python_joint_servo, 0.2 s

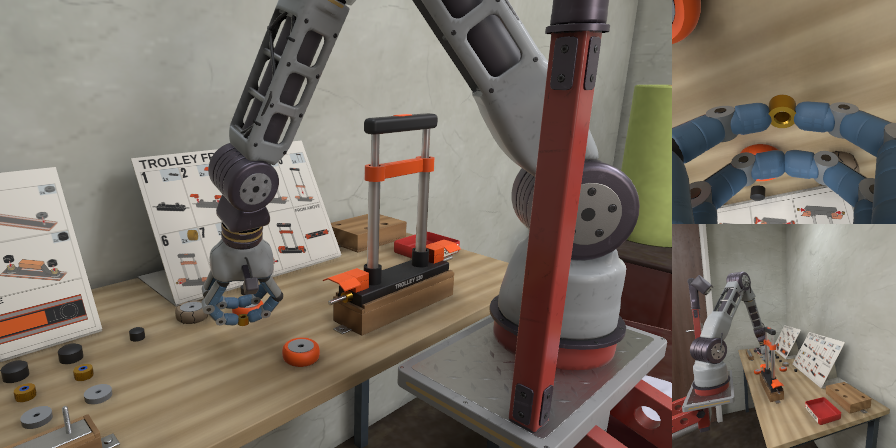R joints -44 29 126 -43 22 14, 685 281 50, 27 -9 -96, 35 94 1, 12, tips 18 -15 131, 18 14 131, -18 6 130, -18 -6 130. Torso joints 343. Base. Camera 14 660 426, 72 -63 -28, -66 -75 0
arm.servo_j([-0.770, 0.506, 2.203, -0.742, 0.385, 0.244])
arm.gripper.move(0.012)
arm.move_thumb(0.018, -0.015, 0.131)
arm.move_index(0.018, 0.014, 0.131)
arm.move_middle(-0.018, 0.006, 0.130)
arm.move_ring(-0.018, -0.006, 0.130)
torso.move(0.343)
base.move(0.000, 0.000, 0.000)

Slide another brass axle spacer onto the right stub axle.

arm.servo_j([-0.658, 0.440, 2.230, -0.538, 0.362, -0.021])
arm.gripper.move(0.000)
arm.move_thumb(0.018, -0.010, 0.128)
arm.move_index(0.018, 0.004, 0.126)
arm.move_middle(-0.018, -0.001, 0.126)
arm.move_ring(-0.018, 0.001, 0.126)
